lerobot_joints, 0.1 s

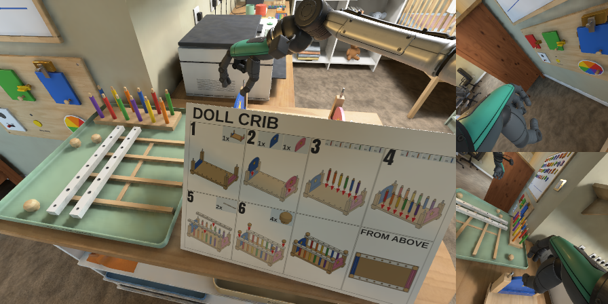R joints 104 13 -90 57 121 -45 -36, 650 105 200, 10 28 -96, 34 89 29, 34, tips 15 22 124, 24 71 125, 6 71 125, -10 40 66, -21 39 60. L joints -38 99 48 50 72 -63 42, 440 803 174, 1 1 -100, -36 -93 -1, 16, tips 17 -25 106, 17 -69 108, 6 -43 74, -10 -40 66, -22 -39 60. Torso joints 190. Base. Head 11 34. Camera 170 18 457, 69 16 -71, 19 -98 -4
{"right_j1.pos": 104.4, "right_j2.pos": 12.8, "right_j3.pos": -89.8, "right_j4.pos": 57.4, "right_j5.pos": 121.2, "right_j6.pos": -45.1, "right_j7.pos": -36.2, "right_grip.pos": 35, "right_thumb_x.pos": 14.9, "right_thumb_y.pos": 22.2, "right_thumb_z.pos": 124.2, "right_index_x.pos": 23.7, "right_index_y.pos": 70.8, "right_index_z.pos": 125.1, "right_middle_x.pos": 6.1, "right_middle_y.pos": 70.9, "right_middle_z.pos": 124.9, "right_ring_x.pos": -9.7, "right_ring_y.pos": 40.2, "right_ring_z.pos": 65.7, "right_little_x.pos": -21.4, "right_little_y.pos": 39.3, "right_little_z.pos": 59.6, "left_j1.pos": -37.9, "left_j2.pos": 99.0, "left_j3.pos": 47.5, "left_j4.pos": 50.2, "left_j5.pos": 71.9, "left_j6.pos": -62.6, "left_j7.pos": 41.7, "left_grip.pos": 17, "left_thumb_x.pos": 16.8, "left_thumb_y.pos": -25.0, "left_thumb_z.pos": 106.0, "left_index_x.pos": 16.9, "left_index_y.pos": -69.3, "left_index_z.pos": 107.7, "left_middle_x.pos": 6.0, "left_middle_y.pos": -43.3, "left_middle_z.pos": 74.5, "left_ring_x.pos": -9.8, "left_ring_y.pos": -40.0, "left_ring_z.pos": 65.9, "left_little_x.pos": -21.6, "left_little_y.pos": -39.0, "left_little_z.pos": 59.8, "t1.pos": 189.9, "forward.pos": 0.0, "left.pos": 0.0, "turn_left.pos": 0.0, "pan.pos": 11.4, "tilt.pos": 34.3}

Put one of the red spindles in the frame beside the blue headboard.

{"right_j1.pos": 104.4, "right_j2.pos": 12.8, "right_j3.pos": -89.8, "right_j4.pos": 57.4, "right_j5.pos": 121.2, "right_j6.pos": -45.1, "right_j7.pos": -36.2, "right_grip.pos": 35, "right_thumb_x.pos": 15.0, "right_thumb_y.pos": 22.3, "right_thumb_z.pos": 124.3, "right_index_x.pos": 23.6, "right_index_y.pos": 70.6, "right_index_z.pos": 125.1, "right_middle_x.pos": 6.1, "right_middle_y.pos": 71.0, "right_middle_z.pos": 124.8, "right_ring_x.pos": -9.7, "right_ring_y.pos": 39.6, "right_ring_z.pos": 65.7, "right_little_x.pos": -20.9, "right_little_y.pos": 39.1, "right_little_z.pos": 59.6, "left_j1.pos": -37.8, "left_j2.pos": 98.9, "left_j3.pos": 47.5, "left_j4.pos": 50.4, "left_j5.pos": 71.7, "left_j6.pos": -62.6, "left_j7.pos": 41.8, "left_grip.pos": 17, "left_thumb_x.pos": 16.8, "left_thumb_y.pos": -24.8, "left_thumb_z.pos": 106.1, "left_index_x.pos": 17.1, "left_index_y.pos": -69.6, "left_index_z.pos": 107.4, "left_middle_x.pos": 6.5, "left_middle_y.pos": -43.4, "left_middle_z.pos": 73.8, "left_ring_x.pos": -9.9, "left_ring_y.pos": -40.1, "left_ring_z.pos": 66.2, "left_little_x.pos": -21.2, "left_little_y.pos": -38.9, "left_little_z.pos": 59.7, "t1.pos": 189.9, "forward.pos": 0.0, "left.pos": -0.1, "turn_left.pos": -0.2, "pan.pos": 11.4, "tilt.pos": 34.3}
